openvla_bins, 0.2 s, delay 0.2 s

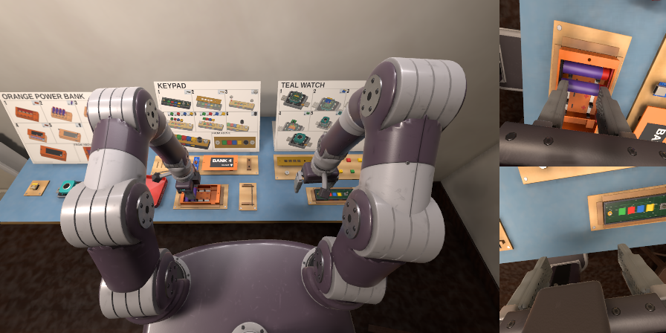R 210 70 733, 0 54 84, 100 -5 3, 94. L -218 93 824, 0 54 84, -1 -84 54, 40. Base. Camera 796, 0 -54 -84

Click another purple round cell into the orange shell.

128 128 128 128 128 128 255 128 131 132 128 128 128 109 128 128 128
